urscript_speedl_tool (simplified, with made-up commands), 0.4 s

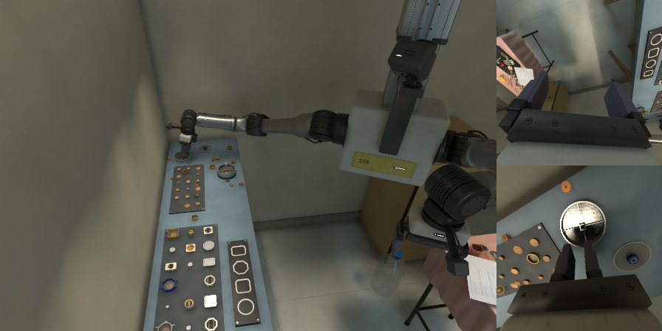R -327 843 1277, -22 98 2, 12 0 99, 19. L 359 529 394, 0 100 0, -93 0 36, 94. Camera 914, -1 60 80, 100 1 0

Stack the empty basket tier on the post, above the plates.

right: speedl(in_tool([0.040, 0.024, 0.064, 0.04, 0.06, -0.14]), a=5)
right: rq_move(204)
left: speedl(in_tool([0.000, 0.000, 0.000, 0.00, 0.00, 0.00]), a=5)
left: rq_move(0)
